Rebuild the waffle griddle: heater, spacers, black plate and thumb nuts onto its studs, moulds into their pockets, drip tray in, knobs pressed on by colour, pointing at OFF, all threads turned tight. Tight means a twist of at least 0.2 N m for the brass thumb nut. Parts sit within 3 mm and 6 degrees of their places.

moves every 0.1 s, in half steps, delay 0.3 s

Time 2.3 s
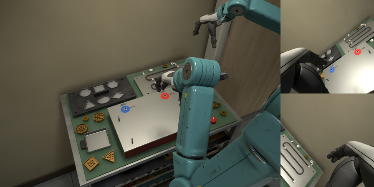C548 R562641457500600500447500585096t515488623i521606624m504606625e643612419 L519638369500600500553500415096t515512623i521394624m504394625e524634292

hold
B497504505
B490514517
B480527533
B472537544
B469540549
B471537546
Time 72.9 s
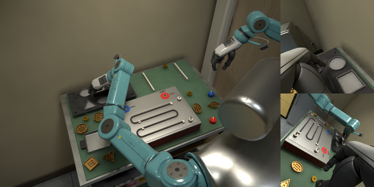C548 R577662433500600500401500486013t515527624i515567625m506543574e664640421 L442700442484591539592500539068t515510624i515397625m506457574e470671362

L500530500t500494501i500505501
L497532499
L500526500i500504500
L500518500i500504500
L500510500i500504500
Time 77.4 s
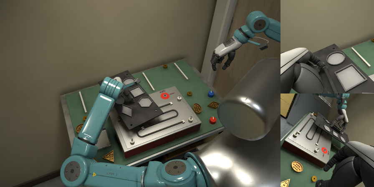C548 R577662434500600500401500486013t515527624i515567625m506543574e664640421 L478681415538590519546500411051t515499626i515411626m506455563e447669323

L527488481500540500500
L529488480500540500500
L529488480500538500500
L530488482499538498500
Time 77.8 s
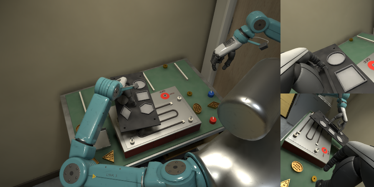C548 R577662434500600500401500486013t515527624i515567625m506543574e664640421 L484679411542590509519500402051t514499626i515411626m506455563e446669321

L528488483499538498500
L527488481500538500500
L529488480500540500500
L529488480500540500500t505463498
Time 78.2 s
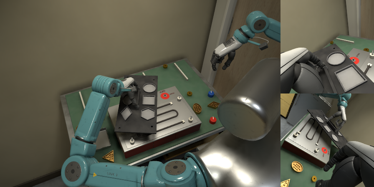C548 R577662434500600500401500486013t515527624i515567625m506543574e664640421 L490678407543590496491500400051t514499626i515411626m506455563e447669323

L530488482500538500500
L530488482500538500500
L530488482500538500500
L530488482500538500500
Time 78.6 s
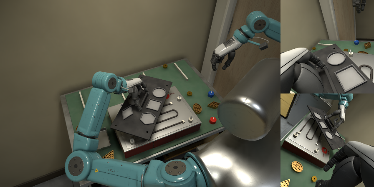C548 R577662434500600500401500486013t515527624i515567625m506543574e664640421 L496677402540590485463501407051t514499626i515411626m506455563e449670328

L530488482500538500500
L530490482500540500500
L530494482500540500500
L524500484500538500500
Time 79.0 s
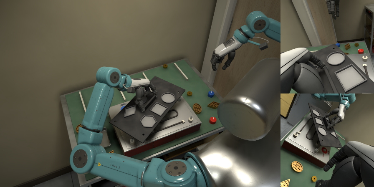C548 R577662434500600500401500486013t515527624i515567625m506543574e664640421 L502675398534590474439501421051t515499626i515411626m506455563e451671335

L519504488500538500500
L514510492500536500500e518500530
L511514496500534500500e516500526
L506518498498524501500e513504517
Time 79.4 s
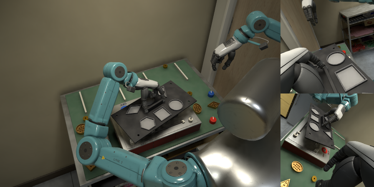C548 R577662434500600500401500486013t515527624i515567625m506543574e664640421 L507675394526591466419501442051t515499626i515411626m506455563e454671342

L503518501498514501500e507508508
L501512502
hold
L500494500
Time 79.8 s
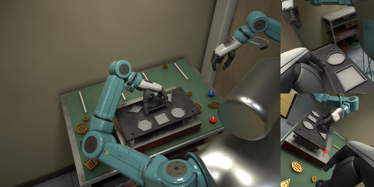C548 R577662434500600500401500486013t515527624i515567625m506543574e664640421 L509680393518590461408501460051t515499626i515411626m506455563e458672347

hold
hold
hold
L499502498502500499500
L496508495501502497500
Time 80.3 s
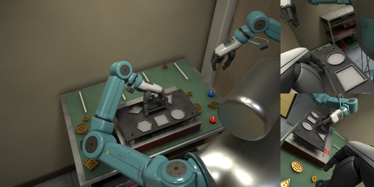C548 R577662433500600500401500486013t515527624i515567625m506543574e664640421 L509681394517590461408501461051t515499626i515411626m506455563e458673347

L496510495501502497500
L499510498
L500508500
L500506500
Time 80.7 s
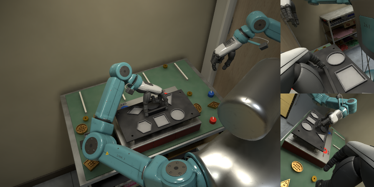C548 R577662434500600500401500486013t515527624i515567625m506543574e664640421 L509683393518590461408502462051t515499626i515411626m506455563e458674346

L500502500
hold
hold
hold
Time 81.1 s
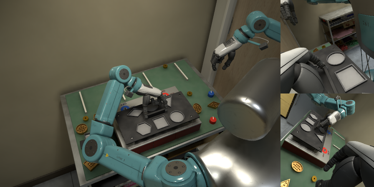C548 R577662434500600500401500486013t515527624i515567625m506543574e664640421 L508685393518590461407502462051t515499626i515411626m506455563e458676345

hold
L500506500
L500514500
L500512500
